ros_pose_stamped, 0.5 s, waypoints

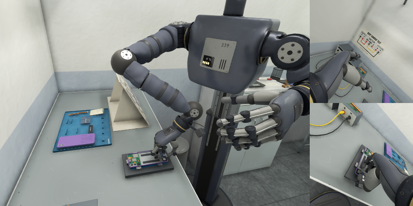R 357 -25 36, 0 1 -100, 86 -51 0, 12, tips 18 28 107, 17 66 108, 7 43 73, -10 41 63, -22 39 57. L 471 201 385, 35 -88 -32, -93 -37 -1, 96, tips 15 12 123, 21 -106 124, 4 -106 125, -13 -107 122, -28 -104 102. Base. Camera 805 311 555, -67 -60 -45, -69 73 5
right_pose: {position: {x: 0.3574, y: -0.0247, z: 0.0356}, orientation: {x: -0.870, y: -0.494, z: -0.001, w: 0.002}}
right_gripper: {position: 0.0117}
right_thumb: {thumb_x: 0.0178, thumb_y: 0.0280, thumb_z: 0.1065}
right_index: {index_x: 0.0174, index_y: 0.0660, index_z: 0.1076}
right_middle: {middle_x: 0.0065, middle_y: 0.0435, middle_z: 0.0734}
right_ring: {ring_x: -0.0098, ring_y: 0.0406, ring_z: 0.0634}
right_little: {little_x: -0.0219, little_y: 0.0395, little_z: 0.0573}
left_pose: {position: {x: 0.4710, y: 0.2015, z: 0.3850}, orientation: {x: 0.672, y: -0.459, z: 0.484, w: 0.323}}
left_gripper: {position: 0.0960}
left_thumb: {thumb_x: 0.0151, thumb_y: 0.0120, thumb_z: 0.1231}
left_index: {index_x: 0.0211, index_y: -0.1056, index_z: 0.1242}
left_middle: {middle_x: 0.0040, middle_y: -0.1062, middle_z: 0.1253}
left_ring: {ring_x: -0.0126, ring_y: -0.1069, ring_z: 0.1215}
left_little: {little_x: -0.0281, little_y: -0.1044, little_z: 0.1022}
base: {forward: 0.0000, left: 0.0000, turn_left: 0.000}

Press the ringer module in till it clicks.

right_pose: {position: {x: 0.3534, y: -0.0231, z: 0.0355}, orientation: {x: -0.870, y: -0.493, z: -0.001, w: 0.002}}
right_gripper: {position: 0.0086}
right_thumb: {thumb_x: 0.0178, thumb_y: 0.0310, thumb_z: 0.1055}
right_index: {index_x: 0.0179, index_y: 0.0630, index_z: 0.1066}
right_middle: {middle_x: 0.0066, middle_y: 0.0434, middle_z: 0.0729}
right_ring: {ring_x: -0.0098, ring_y: 0.0406, ring_z: 0.0646}
right_little: {little_x: -0.0209, little_y: 0.0394, little_z: 0.0588}
left_pose: {position: {x: 0.4709, y: 0.2014, z: 0.3850}, orientation: {x: 0.672, y: -0.459, z: 0.484, w: 0.323}}
